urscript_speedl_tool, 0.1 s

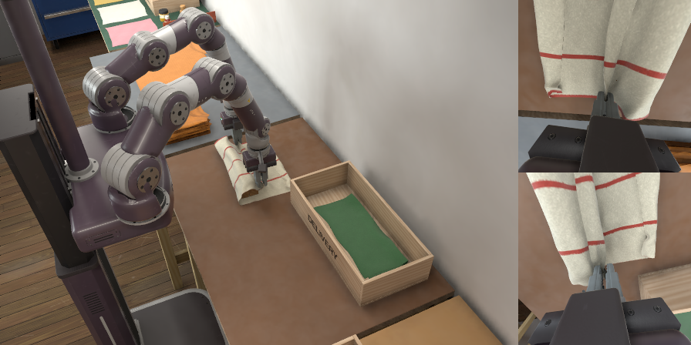R -59 1058 1151, 0 100 0, 95 0 31, 10. L -147 1089 1414, -1 100 -1, -95 -1 -30, 4. Base. Camera 1923, -4 66 75, 100 6 0

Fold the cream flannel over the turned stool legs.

speedl(in_tool([0.002, 0.028, 0.010, -0.03, 0.00, 0.00]), a=5) # right
rq_move(161) # right
speedl(in_tool([-0.001, -0.025, 0.016, -0.03, 0.01, 0.00]), a=5) # left
rq_move(207) # left
set_base([0.000, 0.000, 0.00])
